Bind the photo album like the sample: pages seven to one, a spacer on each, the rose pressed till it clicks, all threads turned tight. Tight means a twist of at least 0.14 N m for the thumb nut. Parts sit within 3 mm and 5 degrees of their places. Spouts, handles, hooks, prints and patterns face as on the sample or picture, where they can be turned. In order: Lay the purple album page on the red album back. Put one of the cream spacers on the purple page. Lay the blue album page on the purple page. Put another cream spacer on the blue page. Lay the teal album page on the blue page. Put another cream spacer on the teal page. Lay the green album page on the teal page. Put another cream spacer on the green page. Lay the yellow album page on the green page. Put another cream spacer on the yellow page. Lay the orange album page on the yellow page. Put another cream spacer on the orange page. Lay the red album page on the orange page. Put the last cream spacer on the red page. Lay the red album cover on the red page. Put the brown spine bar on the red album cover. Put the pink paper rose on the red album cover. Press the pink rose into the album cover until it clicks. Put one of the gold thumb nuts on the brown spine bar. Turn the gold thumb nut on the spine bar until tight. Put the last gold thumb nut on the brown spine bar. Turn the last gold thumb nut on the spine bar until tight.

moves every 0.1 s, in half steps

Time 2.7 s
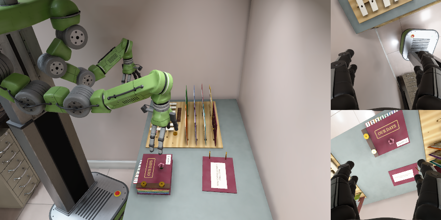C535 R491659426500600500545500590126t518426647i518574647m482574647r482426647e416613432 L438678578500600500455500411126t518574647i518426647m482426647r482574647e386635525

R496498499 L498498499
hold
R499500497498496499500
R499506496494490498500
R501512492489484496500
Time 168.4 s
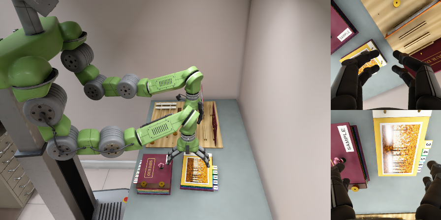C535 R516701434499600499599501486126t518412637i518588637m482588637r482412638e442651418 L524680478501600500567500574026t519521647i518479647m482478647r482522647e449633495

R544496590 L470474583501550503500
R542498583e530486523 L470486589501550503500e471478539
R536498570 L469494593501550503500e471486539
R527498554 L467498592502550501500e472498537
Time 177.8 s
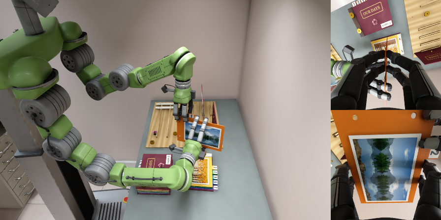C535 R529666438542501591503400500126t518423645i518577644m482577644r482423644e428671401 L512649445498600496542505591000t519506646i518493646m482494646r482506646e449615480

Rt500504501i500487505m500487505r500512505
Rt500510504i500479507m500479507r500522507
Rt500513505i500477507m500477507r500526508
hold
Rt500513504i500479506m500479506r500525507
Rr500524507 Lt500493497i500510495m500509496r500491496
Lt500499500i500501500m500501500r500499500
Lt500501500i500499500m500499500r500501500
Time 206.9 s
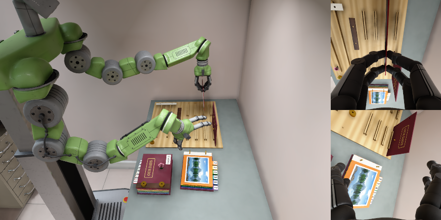C535 R522678453547570555573435521126t518412638i518588638m482588638r482412638e423666411 L546670544504600500600496491000t518507646i518494646m482494646r482506646e469617526

R488480492523472466500e483512489 L497404490499496502500e511446498
R488482492523472466500e490502492 L496414482499492502500e511456493
R488484492525472466500 L495434466499486502500
R488484492523474466500 L493454453499480502500
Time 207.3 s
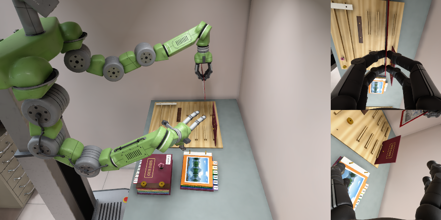C535 R520673452548546575549415520126t518412638i518588638m482588638r482412638e417668408 L546652540503600499600496498000t518507646i518494646m482494646r482506646e470607524

R488484492523474466500 L491476435499472502500
R490482492523472466500 L489490424499466502500
R490484492523472466500 L491498418499466502500
R490484492522474468500 L491498418499464502500
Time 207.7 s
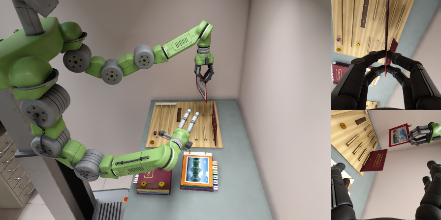C535 R518669451540520590522403512126t518412638i518588638m482588638r482412638e418671406 L544649525503600500598498521000t518507646i518494646m482494646r482506646e469609516

R490484492519476471500 L489498418499464502500
R491486495518480474500 L489500418497464503500
R494490498513486481500 L490498420497464501500
R496492499508492490500e516500497 L490498422499464502500e499496461
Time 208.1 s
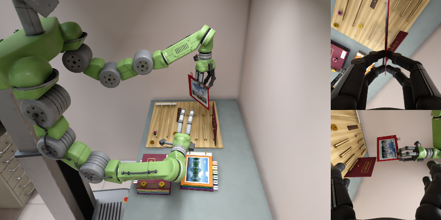C535 R516666450528502596502400501126t518412638i518588638m482588638r482412638e423672404 L543649506502600499588499547000t518507646i518494646m482494646r482506646e469612507

R496496499504496495500 L489498419499464502500e499490461
R496498499501498498500 L489498419497464503500e502496460
L490498420497464503500e503496463
L490496420497464501500e502492460
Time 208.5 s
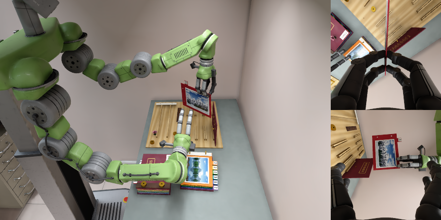C535 R516666450526500597500400500126t518412638i518588638m482588638r482412638e424672404 L541649488500600498572501570000t518507646i518494646m482494646r482506646e468610498

L490498420499464502500e502498460
L490500420499464502500e502496458
L490498420497464501500e503494461
Re504498499 L490496422497464501500e505498462
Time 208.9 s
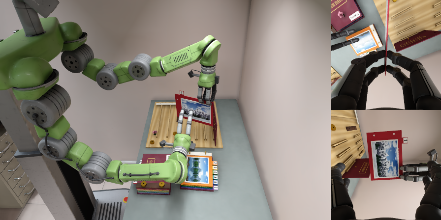C535 R516666450526500597500400500126t518412638i518588638m482588638r482412638e424672404 L540649470499600498550502587000t518507646i518494646m482494646r482506646e468609489

L489498424497466501500e503496461
L488498426497472501500e501490462
L486500431497478501500
L484498439500484500500
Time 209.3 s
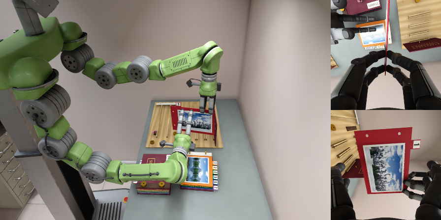C535 R516666449526500597500400500126t518412638i518588638m482588638r482412638e424672404 L538649454499600496530504595000t518507646i518494646m482494646r482506646e469608481

L484496450500492500500
L487498459498498499500
L491498473
L492498487
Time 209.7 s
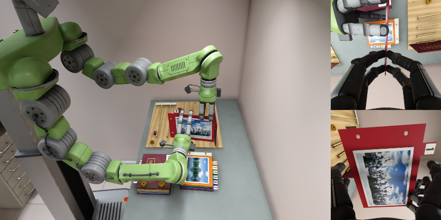C535 R516666449526500597500400500126t518412638i518588638m482588638r482412638e424672404 L536649444499600496526504596000t518507646i518494646m482494646r482506646e468608476

L493498495
hold
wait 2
R497498503
R496498505 L495498507
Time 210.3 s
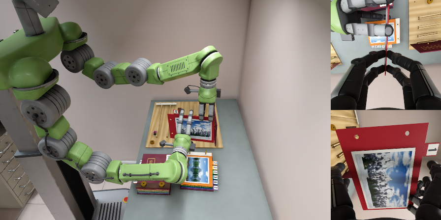C535 R516666450526500597500400500126t518412638i518588638m482588638r482412638e424672404 L536649443499600496526504596000t518507646i518494646m482494646r482506646e468608475

R498498506
hold
R497500503 L497498503
L497498503
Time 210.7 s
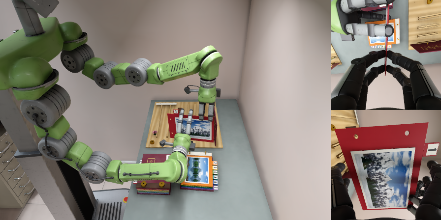C535 R516666450526500597500400500126t518412638i518588638m482588638r482412638e424672404 L536649443499600496526504596000t518507646i518494646m482494646r482506646e468608475

Rt500502501i500497501m500497501e507510498
R499500502499502497500t500507505i500492505m500492505r500506504
R503502503498504493500t500512508i500487508m500487508r500511508
R503502503498504493500t500512507r500511507
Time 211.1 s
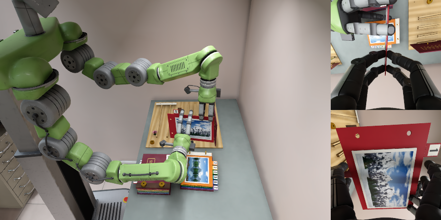C535 R516666450528500596498400500126t518418642i518582642m482582642r482416640e423673404 L536649443499600496526504596000t518507646i518494646m482494646r482506646e468608475

Rt500511504i500489505m500489505r500512506
Rt500499499i500501500m500501500r500514504
Rt500499499i500494502m500494502r500505502
Rt500505502i500485506m500484506r500512505 L497498503500498500500
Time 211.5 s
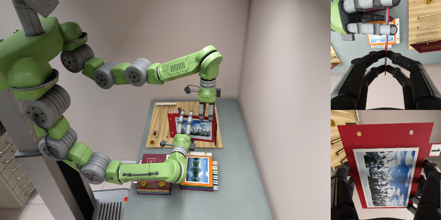C535 R517667450528500596496400501126t518422644i518580644m482580644r482424645e423673404 L536649443499600496526504596000t518507646i518494646m482494646r482506646e468608475

Rt500512504i500475508m500475508r500521507
Rt500513504i500476507m500476507r500525507
Ri500479506m500478506r500526507 Lt501488494i499517491m499518491r499481490
Lt501489495i499516492m499517492r499482491
Ri500479506r500524507 Lt500495498i500507497m500508497r500492497
Lt499500500i500499500m500499500r500501500
L495498502t500501500
Lt500502500i500498500m500499500r500502500
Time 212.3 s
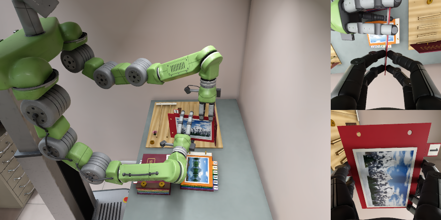C535 R517666450528500596496400501126t518423644i518576645m482576645r482423645e423673404 L536649443499600496526504597000t518509646i518493647m482492647r482508647e468608476

Lt500502499i500498499m500498499r500502499
Lt500504499i500496499m500496499r500504499
Lt500510500i500489500m500490500r500511500
Lt500511501i500487501m500488501r500512501
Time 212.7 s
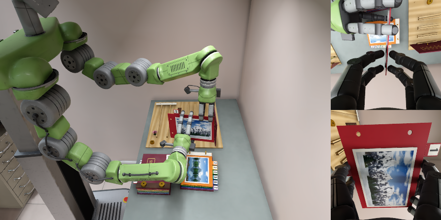C535 R517666450528500596496400501126t518423644i518576645m482576645r482423645e423673404 L536649443499600496526504597013t518516646i518487646m482486646r482514646e468608475

Lt500508501
Lr500505500
hold
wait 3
R497504501
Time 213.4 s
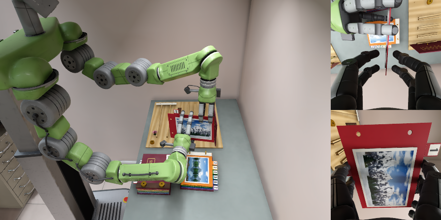C535 R517666450528500596496400501126t518423644i518576645m482576645r482423645e423673404 L536649443499600496526504597026t518521647i518479647m482479647r482521647e468608476

R497512503
R497520503499502502500
R497526501496504505500t500513504i500480506m500479506r500525507
R496530501492508510500 L497498508
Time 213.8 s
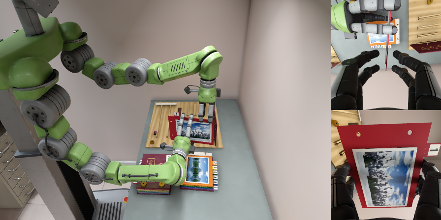C535 R517671450530501595498400502126t518423644i518576645m482576645r482423645e422674405 L536649443499600496526504597026t518521647i518479647m482479647r482521647e468608476

R494530500489514517500 L500498517
R494524500486518522500 L500500534
R494516500482520526500 L501502551
R493512502481522529500e485498505 L497508567e493508536
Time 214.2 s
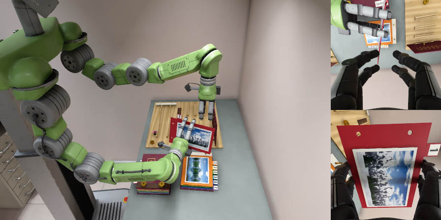C535 R516677449540516590515402511126t518423644i518576645m482576645r482423645e415674406 L537649450499600496526504597026t518521647i518479647m482479647r482521647e468609479

R493510502480524531500e474502508 L491516579e484512543
R494512500481526529500e478498507 L479524588502498501500
R494512500481524529500 L469530593502496501500
R494510498481524529500 L464532593
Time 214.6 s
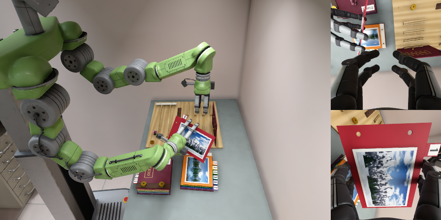C535 R516681449549539578541411520126t518423644i518576645m482576645r482423645e410674408 L533654468500600496524504597026t518521647i518479647m482479647r482521647e462615490

R496508499481524529500 L462536593502496501500
R496510501481524529500 L462536595
R496510501480524531500 L462536595502496501500
R496514501480524531500i500481505m500480506r500526507 L462536595
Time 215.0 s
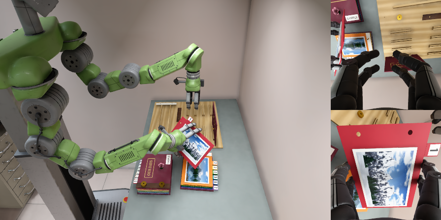C535 R515684448550561562564426522126t518423644i518576645m482576645r482423645e411671409 L525662489500600497522503598026t518521647i518479647m482479647r482521647e452624500

R496516499481524529500e513492505 L462536593502498501500e462522541
R496518499481524529500e513498505 L462536593502496501500e462516540
R496520499480524531500 L462536593
R497524497480522531500 L462536593502496501500
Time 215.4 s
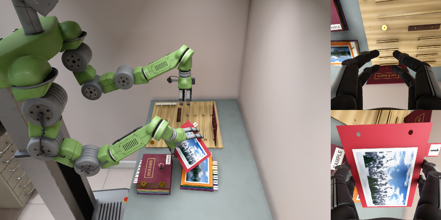C535 R514689447543579543582446518126t518424644i518576645m482576645r482423645e416668411 L518670509500600497519503598026t518521647i518479647m482479647r482521647e443630509

R499526497480524531500 L462536593
R496528499480524531500 L463534591502496501500
R496526499481524529500 L463534591
R498526499481524529500 L463536591502496501500
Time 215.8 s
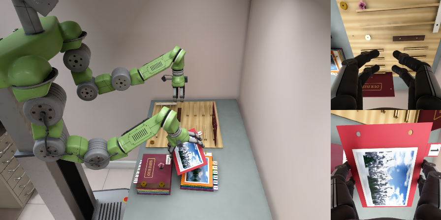C535 R514696446529593524595468508126t518424644i518576645m482576645r482424645e425664415 L510678530500600498517502599026t518521647i518479647m482479647r482521647e436636516

R499528497481524529500 L463536591
R497530497481522529500 L462534593502498501500
R497532497484522528500 L463534591502496501500
R499532497486518522500 L463534591
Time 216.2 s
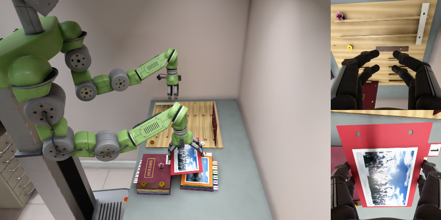C535 R513703446510599507599491493126t518424644i518576645m482576645r482424645e435658420 L502686551500600498514502599026t518521647i518479647m482479647r482521647e432640523

R499532497489514517500e520492509 L463534591502496501500e489508530
R496528499493510512500 L463534591
R497522497495504507500 L462534588503496499500
R499514497t500514505m500480506 L465540581503496499500
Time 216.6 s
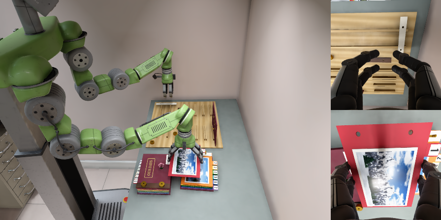C535 R513710445500600500599500486126t518424644i518576645m482576645r482424645e440656422 L494695571500600498512502599027t518521647i518479647m482479647r482521647e430642531

L471548568
L478554549502496501500
L487556531
L493548514504498499500
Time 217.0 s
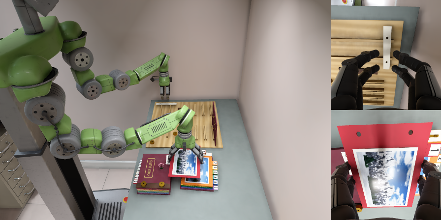C535 R513710445500600500599500486126t518424645i518576645m482577645r482424645e440656422 L490707583500600499509501600027t518521647i518479647m482479647r482521647e429647536

L497534503
L497520497
hold
hold
